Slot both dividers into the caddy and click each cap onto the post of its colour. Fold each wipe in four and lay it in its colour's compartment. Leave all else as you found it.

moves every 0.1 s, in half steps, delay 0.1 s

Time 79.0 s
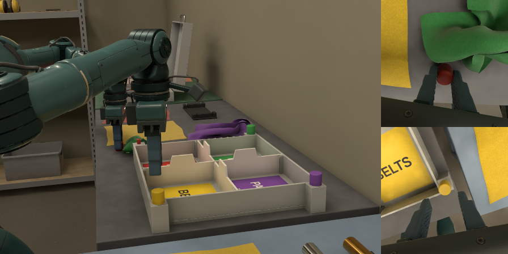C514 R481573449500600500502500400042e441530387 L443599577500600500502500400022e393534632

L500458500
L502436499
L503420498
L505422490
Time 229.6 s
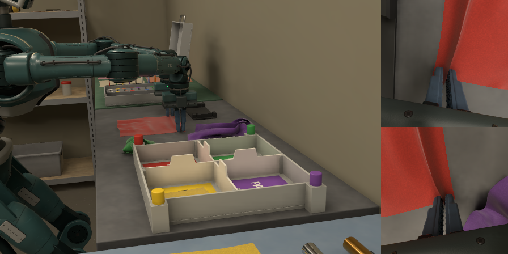C514 R489602622500600500598500519015e453537557 L477601679500600500402500481017e412539716

R514500503500500500523 L513502502500500500521
R514500503 L514500503
R515500502500500500517 L514500503500500500516
R514500503 L515500502
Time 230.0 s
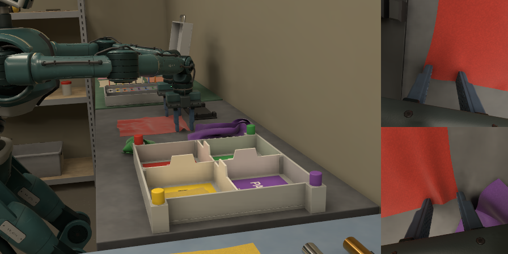C514 R492602623500600500598500519047e452538560 L480601680500600500402500481046e413539714

R514500503 L515500502
R514498503 L514498503
R514494503 L514494503
R515486502 L515486502
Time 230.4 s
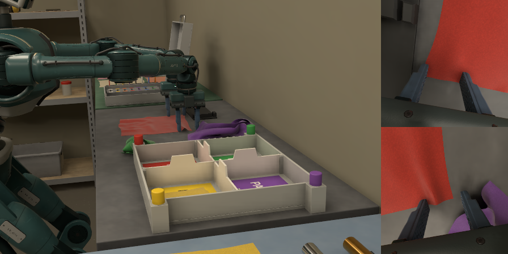C514 R495601623500600500598500519050e452538562 L483600681500600500402500481050e415539712

R515476502 L515476502
R510460501 L511460503
R503452501 L504450500
R500466500 L500466500
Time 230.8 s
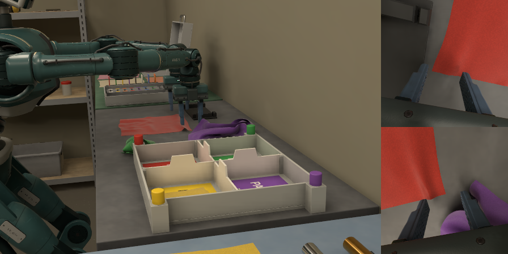C514 R497593624500600500598500519050e452535564 L486593681500600500402500481050e416536710

L500488500
hold
hold
hold
R486492499 L487492494
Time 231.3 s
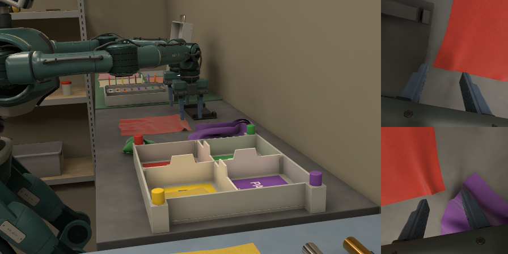C514 R497592624500600500598500519050e452534564 L486591681500600500402500481050e416535710

R469480500e502478480 L472482489e486482520
R452466498 L455470483
R441458498500500500497 L443462479500500500497
R436456499 L439460476
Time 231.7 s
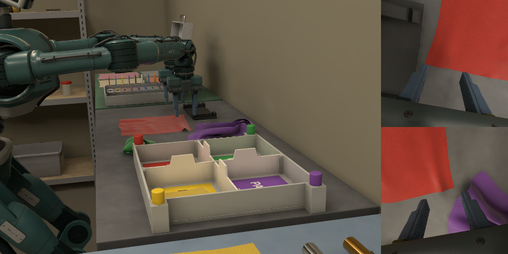C514 R489587623500600500598500519049e452529557 L478586678500600500402500481050e412532716

R433456498 L439460476
R434454500 L439460476
R436456499 L441460475
R448464499 L451468481
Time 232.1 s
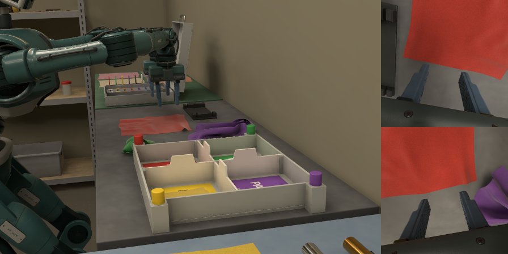C514 R475577623501600500598499519047e452523552 L465577673501600500402501481047e406529721

R462476499 L464476487
R481488500e498488497 L482488494
Re498490501
hold
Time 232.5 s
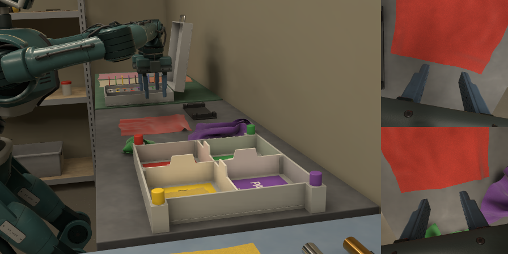C514 R468573623500600500598500519047e451521550 L459573671501600500402501481047e405527722

hold
R501512502 L502512499
R500528504 L502528499
R500546507500502500500 L504544500500502500500e501514502
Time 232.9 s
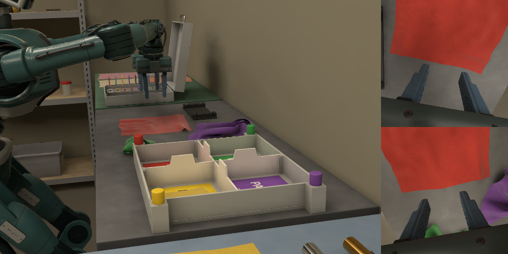C514 R468574623500600500598500519047e452522551 L459575670500600500402500481047e405529722

R501558509 L505554501500502500500e501518502
R501562509500502500500 L505558501500502500500e503518498
R501562509500504500500 L505560501500502500500
R501560506 L504558502500502500500
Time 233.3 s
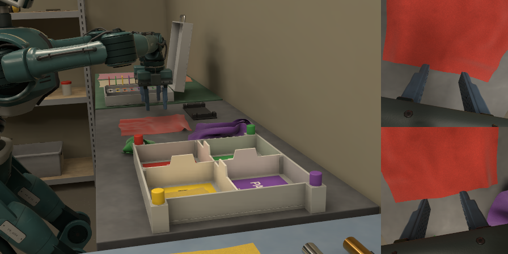C514 R468587625500600500599500517047e452529553 L460587671500600500402500483047e405533722

R499558503 L501556502
R498550501 L500546500
R500536500 L500534500
R501522502e500502504 L500520500
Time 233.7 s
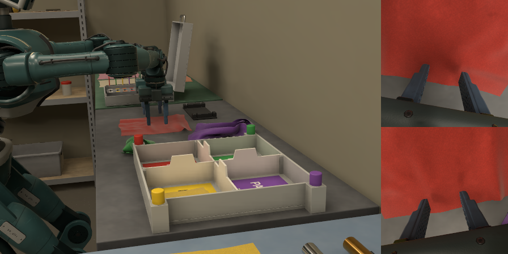C514 R468598626500600500599500516047e453535553 L461597671500600500401500483047e406537722

R500514500e500500500 L500514500
R500508500 L500510500
R500510500 L500510500
R500508500 L500508500
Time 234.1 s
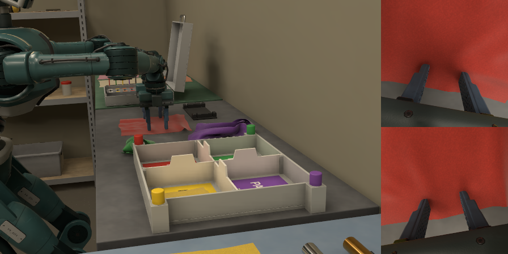C514 R468601626500600500599500516047e453535554 L461601671500600500401500483047e406538722

R500508500 L500508500
hold
hold
R500506500500500500496 L500508500499500503496
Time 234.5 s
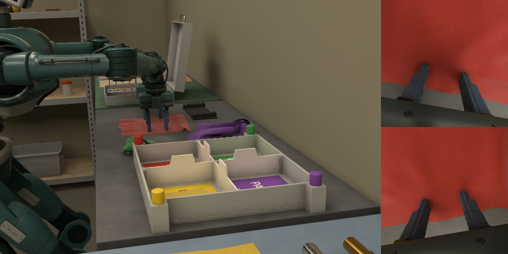C514 R468602626500600500599500516047e453536554 L461601671501600500401501483047e406538722

hold
hold
hold
R502506499500500500494 L497508499501502502494
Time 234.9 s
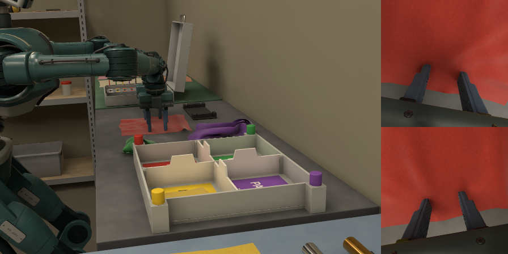C514 R468602626500600500599500516043e453536554 L461601671501600500401501483043e406538722

hold
L498510501499500503500
hold
R502506499500500500496 L498510501499500503496
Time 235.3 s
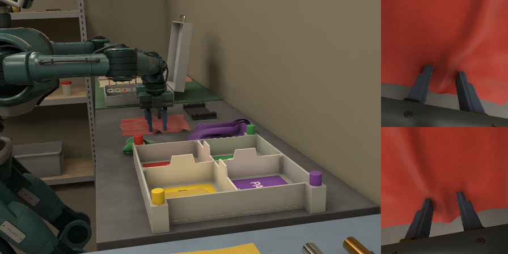C514 R468602626500600500599500516037e453536554 L461601671501600500401501483037e406538722

L498508501
hold
hold
R502506499500500500494 L497508499501500502494
hold
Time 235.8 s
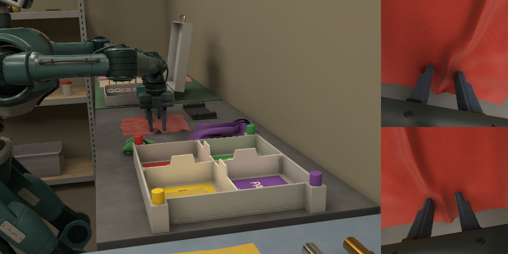C514 R468602626500600500599500517029e453536554 L461601671501600500401501483029e406538722

L498510501
hold
R500506500500500500495 L498510501499500503495
L498508501
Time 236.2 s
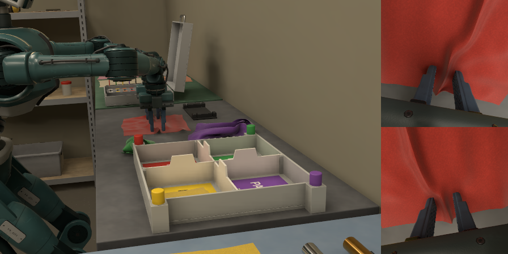C514 R468602626500600500599500517022e453536554 L461601671501600500401501483022e406538722

hold
hold
R502506499498500501495 L496508500500500500495
hold
L498510501
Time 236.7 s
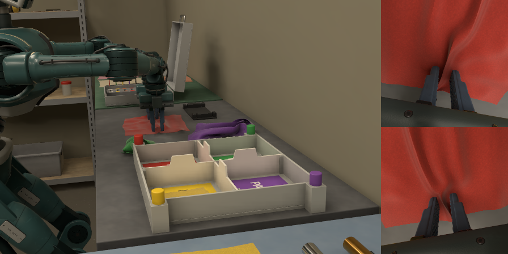C514 R468602626500600500599500517017e453536554 L461601671501600500401501483017e406538722

hold
R500506500500500500495 L498510501499500503495
L498508501
hold
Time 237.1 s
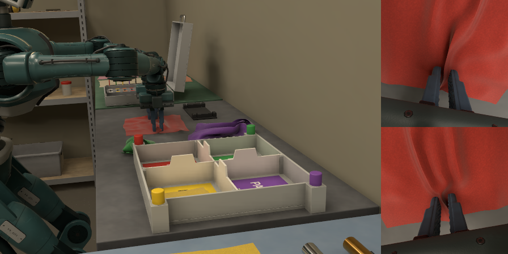C514 R468602626500600500599500517013e453536554 L461601671501600500401500483013e406538722

hold
R500506500500500500496 L498508501501500502496
hold
R502506499 L498510501
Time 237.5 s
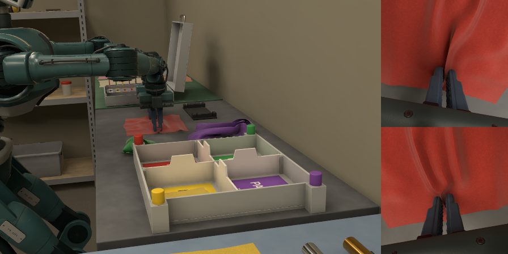C514 R468602626500600500599500517007e453536554 L461601671500600500401501483007e406538722

hold
R502506499501502502495 L498510501501500502495
L498508501
R500506500500500500500
hold
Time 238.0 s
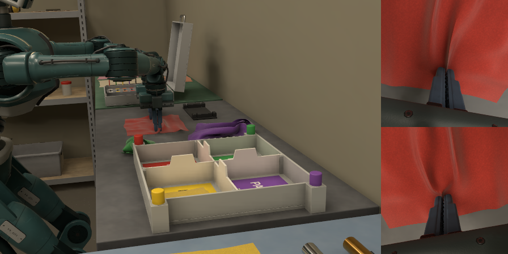C514 R468602626500600500599500516002e453536554 L461601671500600501401500483002e406538722

hold
hold
R499494498 L498498501
R501482497 L498484501
R502466496 L501466497
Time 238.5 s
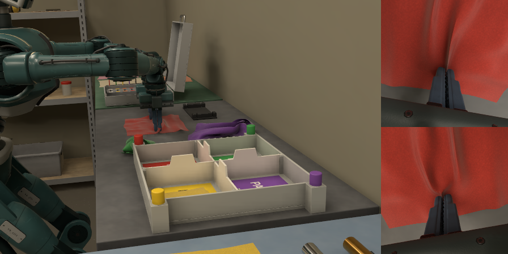C514 R468601626500600500599500516002e453535553 L461600671500600501401500483002e406538722

R500454493 L502456492
R504454484 L504454484
R507458477 L505456478
R507460470498498501500 L506460471498498501500
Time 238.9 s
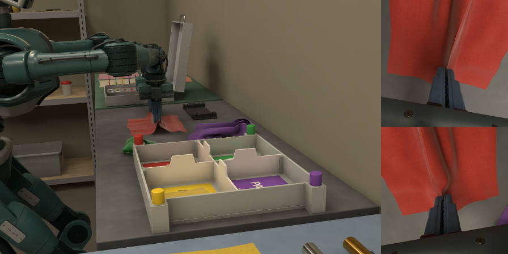C514 R469592623500600500599500516002e453530550 L461591668500600501401500483002e408534720

R508460467e496474474 L506460468
R509460469500498500500e495474473 L506462468500498500500
R509462469e494478471 L506460468
R506462468 L506462468
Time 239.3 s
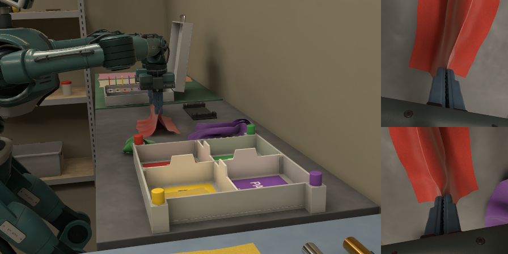C514 R471583617500600500598500518002e452525544 L463582662500600500402500482002e412530716

R508462467 L506462468
R508462467500498500500 L506460468500498500500e514472477
R509462469 L507462470
R506468475 L506470475
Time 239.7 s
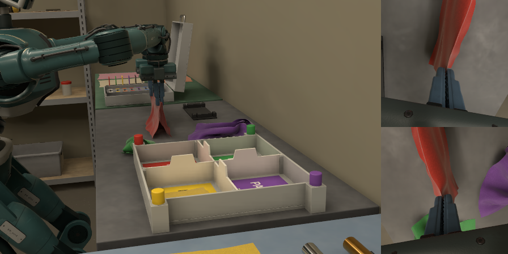C514 R473575609500600500598500519002e450522537 L464574655500600500402500481002e415525710

R503480482 L503480482
R502490492 L501488490
hold
R500500500
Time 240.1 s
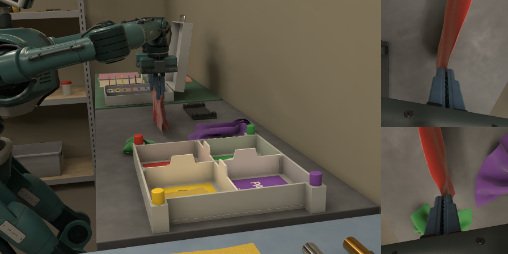C514 R473571606500600500598500519002e450521536 L464570651500600500402500481002e416524708

hold
hold
hold
hold
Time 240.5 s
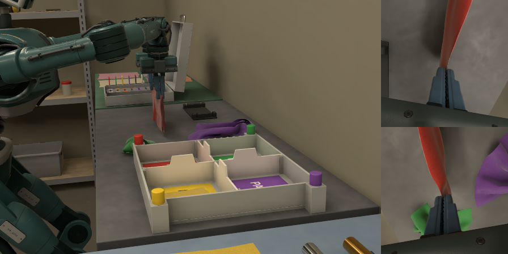C514 R473571606500600500598500519002e450521536 L464570651500600500402500481002e416524708

R495506499 L493506500
R487510498 L487512498
R479516496 L479516496
R471520494 L471520494
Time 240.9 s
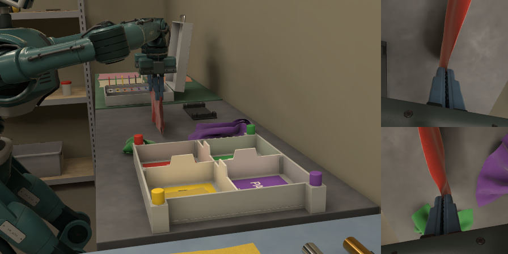C514 R471572606500600500598500519002e449522534 L463571651500600500402500481002e416525710

R470524493 L469524495
R471524494 L471524494
R469524495 L471524494
R471524494 L469524495
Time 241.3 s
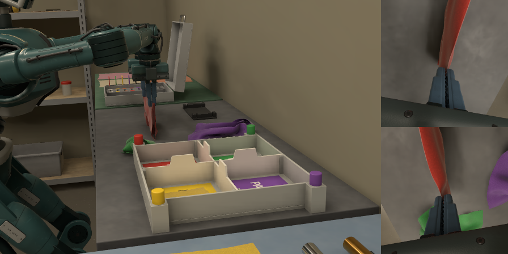C514 R465577605500600500598500519002e449524531 L456576650500600500402500481002e414527712

R471524494 L468524494
R471524494e498502492 L471524494
R471526494 L471526494
R471526494 L471526494
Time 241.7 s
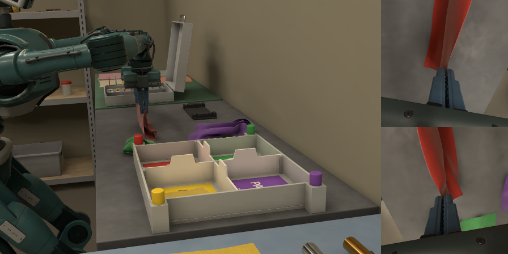C514 R458582603500600500598500519002e449525529 L450582649500600500402500481002e413530714

R472524496 L471524494
R472524496 L472524496
R473526493 L472526496e496506505
R473528493 L474526495
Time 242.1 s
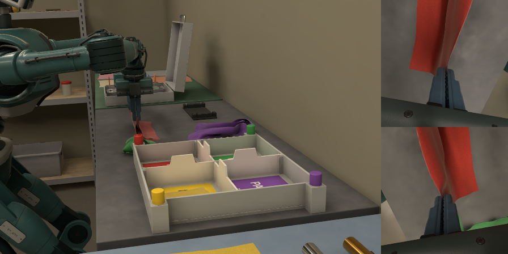C514 R452588602500600500598500519002e448528528 L443587647500600500402500481002e412532716

R474526495 L474526495
R474526495 L474528495
R474528495 L474528495
R474530495 L474528495
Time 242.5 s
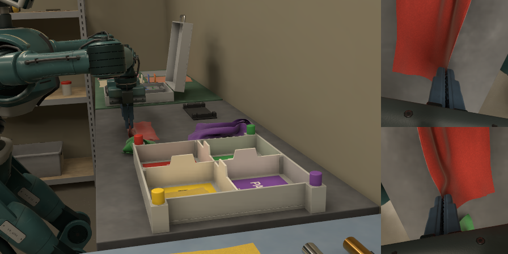C514 R446594601500600500598500519002e448531527 L438593646500600500402500481002e411535717

R474528495 L472528496
R476524496 L474524495
R476518496 L476516496
R482510497 L482510497
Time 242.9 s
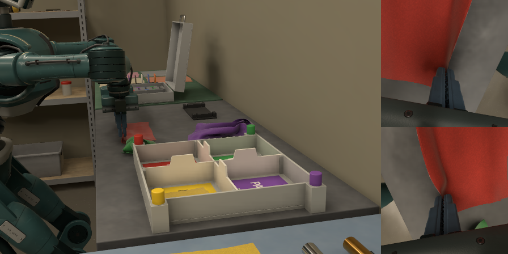C514 R441599600500600500598500519002e448533526 L432599645500600500402500481002e411538717

R490506499 L490506499
hold
hold
hold
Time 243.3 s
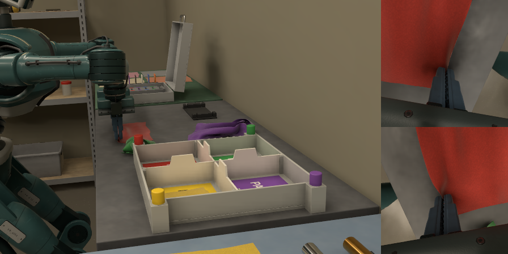C514 R439600600500600500598500519002e448534526 L430600645500600500402500481002e410538717

R496500498500500500512 L497500499500500500512
R492500498500500500524 L492498498500500500524
R489498497 L489498497
R487498498500500500532 L487496498500500500531
R486496497 L485498498
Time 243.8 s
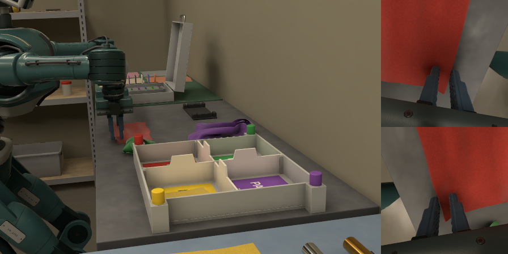C514 R437600599500600500598500519026e448534526 L428599644500600500402500481026e410538717

R484496496 L484498496
R482496497 L484496496
R482494497 L482492497
R479488496e499486503 L479488496
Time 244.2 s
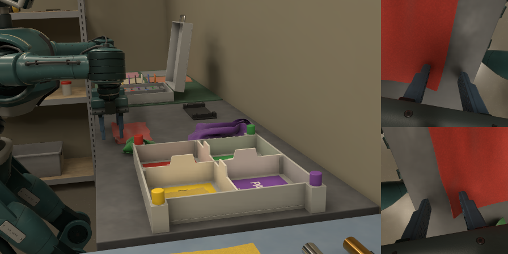C514 R433599599500600500598500519044e448533526 L425598644500600500402500481044e410538718

R479486496 L479486496
R486490497 L486490497e502488499
hold
R500500500
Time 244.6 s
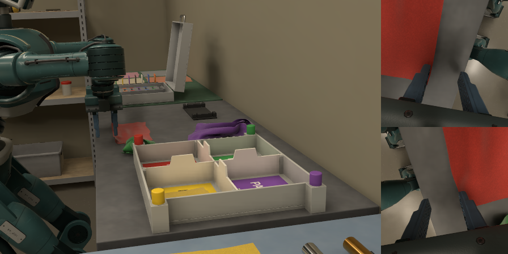C514 R430597598500600500598500519044e448531526 L421596643500600500402500481044e410536717

hold
R500498500 L500498500
R503484501 L501492502
R505468501 L503484505
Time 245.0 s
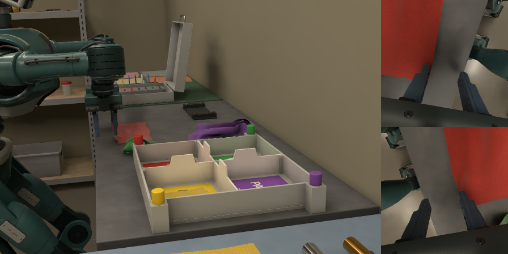C514 R430596598500600500598500519044e448530526 L421595643500600500402500481044e410536718

R509452504 L504472507
R513444506498502501500 L507464508
R513454511498514501500 L508464509
R509470515500528500503 L507466512
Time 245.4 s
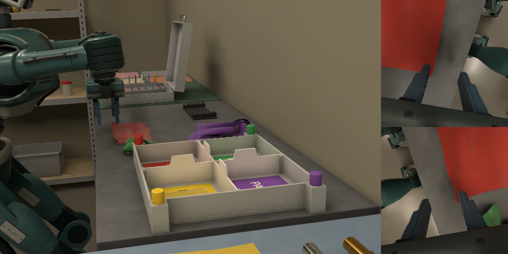C514 R433585599500600500599500514044e448525526 L423589645500600500402500481044e409532719

R509482518500534500500 L509470518
R507488519500536500500 L511476522
R508492521500536500500 L511482526
R507492519501536502500 L513486529
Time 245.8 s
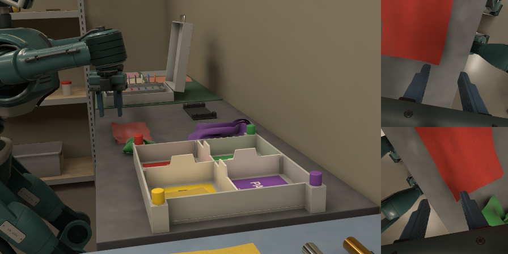C514 R434582603500600500599500488047e449523530 L425583649500600500402500481044e405530722

R507490519501536502500 L513488534
R508490521500536500503e502484520 L513492534
R508490521500536500500e501482521 L515492536
R507492519500536500500 L515492536
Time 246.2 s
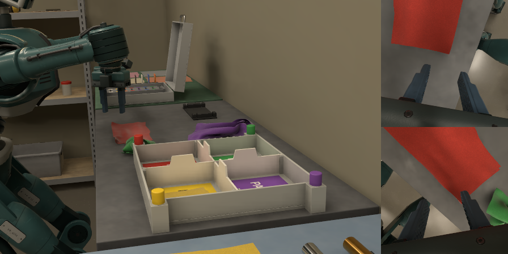C514 R436580608500600500592500461050e449520534 L428581657500600500402500481044e400530727

R507492519500536500500 L515492536
R508490521500536500500 L515492536
R508490521500536500500 L516492537
R507490519500536500504 L515490536
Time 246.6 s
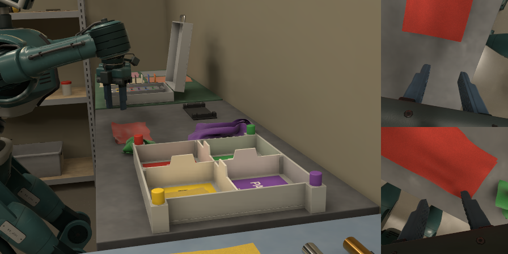C514 R438578612500600500578500438050e450518539 L431579665500600500402500481044e394530730

R507492519501536502500 L515490536
R508492521501536502505 L515492536e476494514
R508490521500534500500 L515492536
R507490519500534500506 L515492536
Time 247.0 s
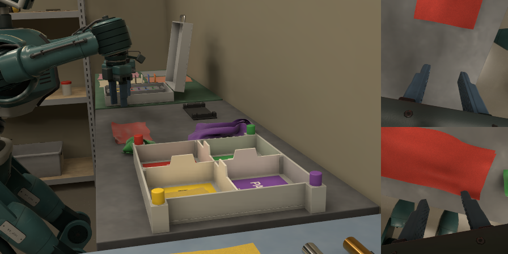C514 R439576617500600500559500419052e450517543 L434577673500600500402500481044e389529733

R507490519500536500500 L515492536
R507492519500536500500 L515492536
R507492519500536500500e498486520 L513492534
R507492519500534500500e497484518 L513492534
